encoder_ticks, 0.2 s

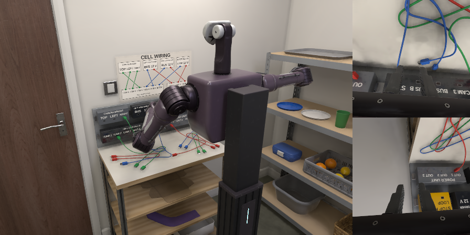R joints 68 102 -92 126 -17 -15 90, 486 -366 212, 75 15 -64, -19 98 1, 26. L joints 32 18 -37 91 -55 -72 91, 592 72 117, 53 -1 -85, 2 100 0, 29. Torso joints 786. Base. Camera -782 688 792, 82 -45 -36, -49 -87 -2
2821,3210,1006,3485,1851,1881,3070,26,2417,2251,1629,3080,1421,1231,3084,29,786,0,0,2048

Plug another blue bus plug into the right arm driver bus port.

2820,3209,1005,3484,1853,1880,3069,26,2395,2328,1636,3105,1434,1289,3079,29,786,0,0,2048
